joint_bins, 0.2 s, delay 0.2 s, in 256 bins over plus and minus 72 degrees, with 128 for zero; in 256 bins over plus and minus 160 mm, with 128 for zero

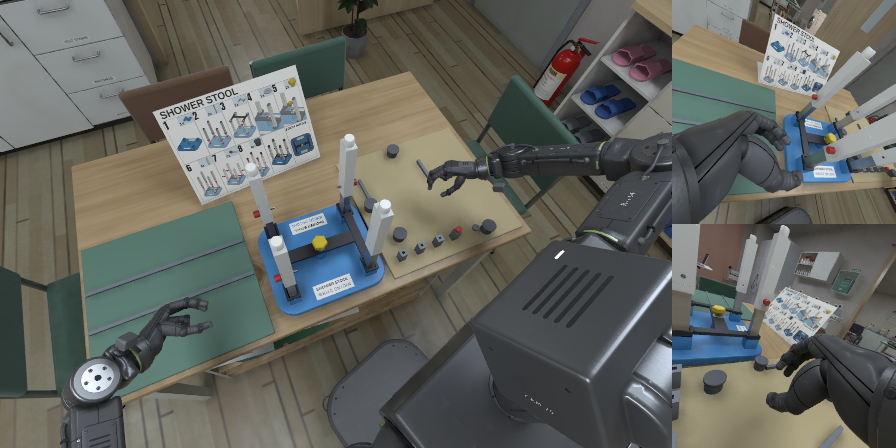R joints -1 102 -41 103 14 32 82, 407 -388 884, 11 47 -88, 87 38 31, 30, tips 12 18 104, 20 60 105, 5 60 105, -8 34 55, -18 33 50. L joints 45 78 -48 99 130 -60 26, 462 275 997, -35 -83 -44, -91 17 39, 36, tips 13 -15 104, 19 -63 106, 5 -64 105, -8 -34 55, -18 -33 50. Torso joints 700. Base. Camera 182 183 1683, 35 -31 -88, -63 -77 2

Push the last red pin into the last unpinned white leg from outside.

142 133 112 143 132 109 115 94 128 128 128 128 128 128 128 128 128 128 128 128 128 128 128 128 128 128 128 128 128 128 114 128 128 128 128 128 128 128 128 128 128 128 128 128 128 128 128 128 128 128
